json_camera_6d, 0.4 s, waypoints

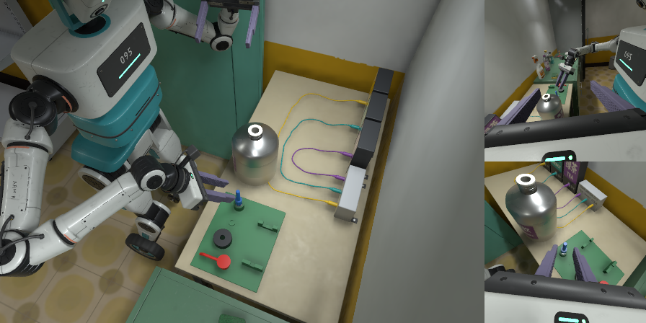R -44 81 923, 61 21 76, 38 77 -52, 40. L -52 -330 915, -17 95 -25, -98 -14 13, 128. Base. Camera 927, -3 -55 -83
{"right": {"position": [-0.044, 0.081, 0.923], "rotation": [0.696, -0.603, -0.389, 0.375, 0.768, -0.519], "gripper": 0.040}, "left": {"position": [-0.052, -0.330, 0.915], "rotation": [-0.084, -0.270, -0.959, -0.982, -0.143, 0.126], "gripper": 0.128}, "base": [0.000, 0.000, 0.000]}

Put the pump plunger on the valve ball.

{"right": {"position": [-0.010, 0.092, 0.966], "rotation": [0.697, -0.603, -0.389, 0.376, 0.769, -0.518], "gripper": 0.040}, "left": {"position": [-0.052, -0.330, 0.915], "rotation": [-0.084, -0.270, -0.959, -0.982, -0.143, 0.126], "gripper": 0.128}, "base": [0.000, 0.000, 0.000]}
